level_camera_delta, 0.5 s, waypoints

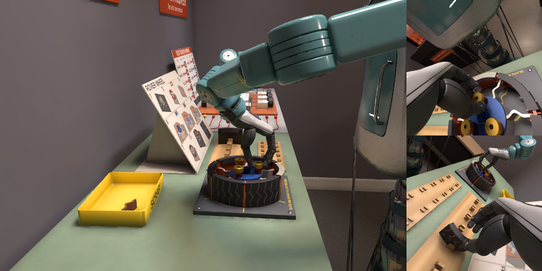R 92 293 1244, 0 100 0, -14 0 -99, 24, tips 15 27 125, 24 66 125, 7 66 125. L 128 308 826, 0 100 1, -94 0 -33, 17, tips 17 -31 124, 24 -62 125, 6 -62 125. Base. Camera 387, -1 27 96, 100 2 0

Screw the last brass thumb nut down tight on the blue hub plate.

R500500500500500500499t500500500i500500500m500500500 L500500501499626500485t497486496i499505498m500507497 B500500500
